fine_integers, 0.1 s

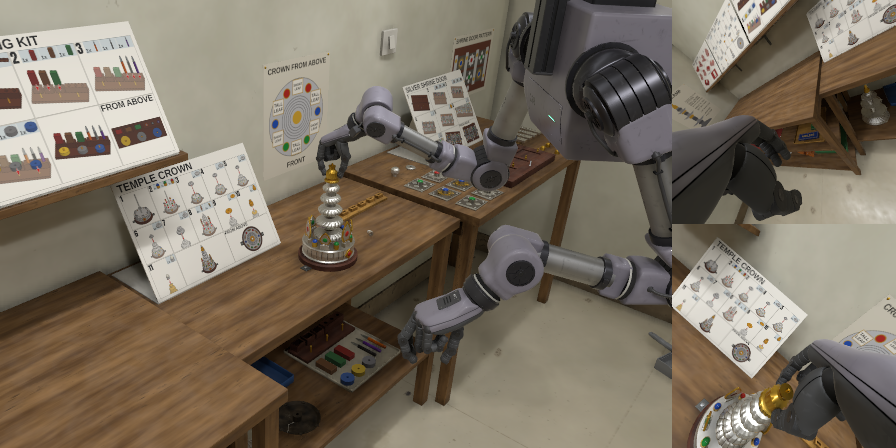R 461 -383 252, 1 0 -100, 84 -54 1, 14, tips 11 26 124, 22 67 126, 5 45 63, -12 43 56, -28 40 51. L 296 288 197, 6 6 -100, -100 5 -5, 40, tips 15 -19 124, 23 -75 125, 5 -74 125, -11 -40 66, -27 -38 59. Base. Camera 499 1170 888, -3 -89 -45, -100 1 5
46124,-38259,25188,27557,15032,131,1425,1135,2646,12405,2223,6682,12562,500,4460,6290,-1181,4325,5580,-2778,4031,5097,29638,28828,19662,-21145,22096,105,4002,1473,-1935,12435,2298,-7459,12526,500,-7414,12513,-1131,-4005,6577,-2706,-3767,5935,0,0,0

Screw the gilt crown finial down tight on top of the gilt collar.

45938,-38473,26588,27587,14975,129,1414,1335,2646,12405,2223,6782,12562,500,4463,6281,-1173,4334,5582,-2759,4042,5099,29666,28845,19680,-21143,22094,103,4046,1480,-1933,12439,2294,-7462,12524,500,-7418,12509,-1150,-4003,6586,-2750,-3805,5854,3,3,-1
